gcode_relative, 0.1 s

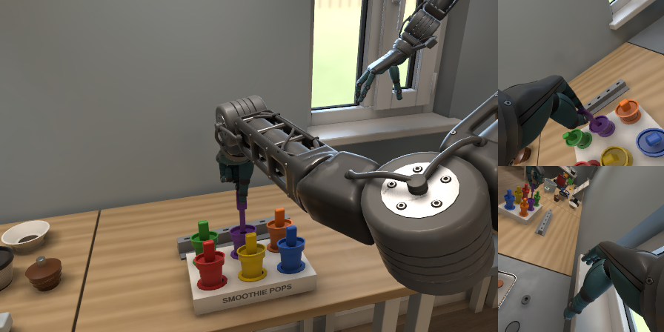R 355 -379 293, 0 0 -100, 91 42 0, 96, tips 15 -12 123, 21 106 124, 4 106 125, -13 107 122. L 558 175 197, 0 -1 -100, -64 76 -1, 1, tips 15 -36 124, 16 -58 126, 7 -44 64, -10 -42 57. Base. Camera 235 801 568, 40 -83 -40, -91 -42 -4

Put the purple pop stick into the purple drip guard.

T2 G91 G1 X0.1 Y0.1 Z-3.1 A0.0 B0.0 C0.0 S0.0
